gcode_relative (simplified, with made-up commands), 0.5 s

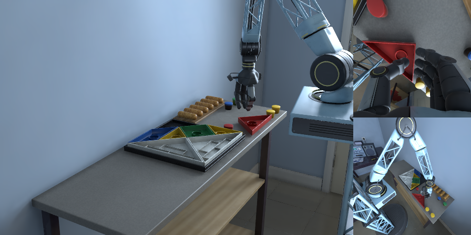R 444 -320 90, -2 4 -100, 57 -82 -5, 13, tips 0 -19 176, 30 17 178, 0 17 178, -30 17 178. Camera -6 1749 805, 34 -87 -35, -93 -36 0

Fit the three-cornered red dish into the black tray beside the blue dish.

G91 G1 X-21.2 Y-25.4 Z-7.6
